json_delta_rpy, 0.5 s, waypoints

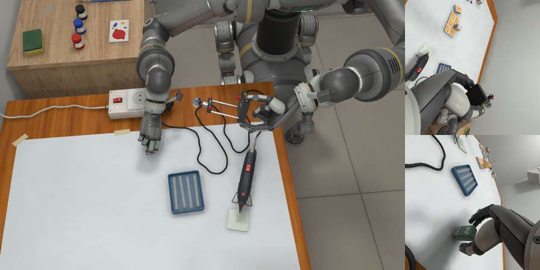R 598 -507 39, 5 -39 -92, 100 7 2, 44, tips 13 10 105, 20 68 106, 6 67 105, -8 33 55, -18 33 50. L 746 -253 393, -24 -95 21, -50 30 81, 38, tips 13 -14 104, 20 -65 105, 6 -65 105, -9 -36 47, -18 -35 43. Camera 1249 -363 1116, -53 2 -85, 7 100 -3

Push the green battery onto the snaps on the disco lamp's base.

{"right": {"position": {"x": 0.3, "y": -2.3, "z": 0.4}, "rotation": {"roll": 29.2, "pitch": 2.1, "yaw": 1.0}, "index": {"index_x": 0.0, "index_y": 0.1, "index_z": 0.0}, "middle": {"middle_x": 0.0, "middle_y": 0.1, "middle_z": 0.0}, "little": {"little_x": -0.1, "little_y": 0.0, "little_z": -0.2}}, "left": {"position": {"x": 0.0, "y": -0.3, "z": 0.2}, "grip": 0.29, "thumb": {"thumb_x": 3.0, "thumb_y": -30.1, "thumb_z": -9.1}, "index": {"index_x": -1.1, "index_y": 16.7, "index_z": -4.0}, "middle": {"middle_x": -0.7, "middle_y": 15.9, "middle_z": -5.0}, "ring": {"ring_x": -0.1, "ring_y": -0.2, "ring_z": -0.3}, "little": {"little_x": 0.5, "little_y": 0.4, "little_z": 0.0}}}
